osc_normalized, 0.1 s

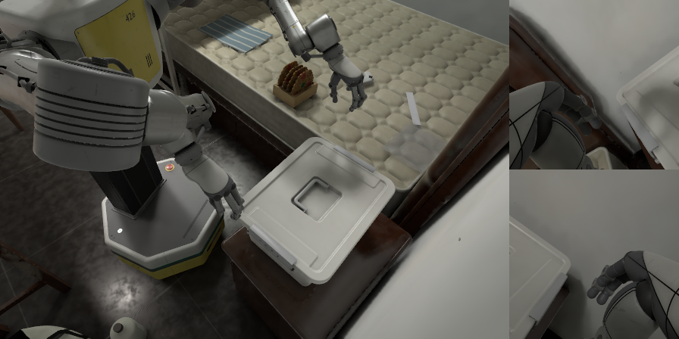R 476 -173 353, 16 -6 -98, 93 -32 18, 53, tips 13 16 134, 25 85 136, 7 86 136, -11 44 71. L 650 331 354, 17 -6 -98, -93 33 -18, 53, tips 13 -16 134, 26 -85 135, 7 -85 135, -11 -43 71. Base. Camera 689 -494 993, -24 56 -79, 91 41 1

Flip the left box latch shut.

done
